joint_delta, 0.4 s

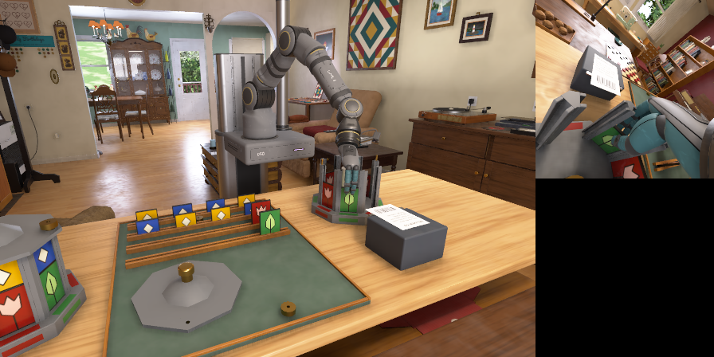R joints -15 42 -3 94 -60 31 99, 586 42 91, 3 -2 -100, 80 -60 3, 6, tips 13 28 104, 18 46 105, 4 47 105. Torso joints 582. Base. Camera 1210 -458 381, -87 37 -32, 40 92 -2

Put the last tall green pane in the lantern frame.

R500501499501499498501512t500496500i499509500m500507500 B500500500
